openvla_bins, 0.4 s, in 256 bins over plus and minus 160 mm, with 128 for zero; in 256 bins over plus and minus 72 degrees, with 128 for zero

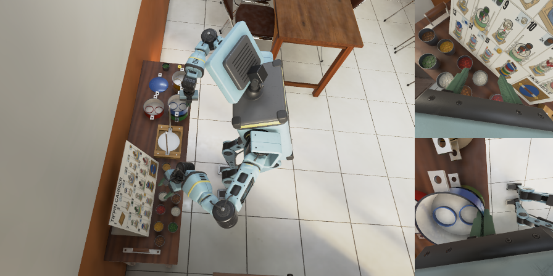R -121 -211 1800, -10 47 88, 99 -4 13, 3. L -229 275 1492, -59 60 54, -46 -80 38, 67. Base. Camera 1586, 10 -47 -88

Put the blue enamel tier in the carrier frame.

134 100 77 128 128 128 0 128 128 128 128 128 128 155 128 128 128
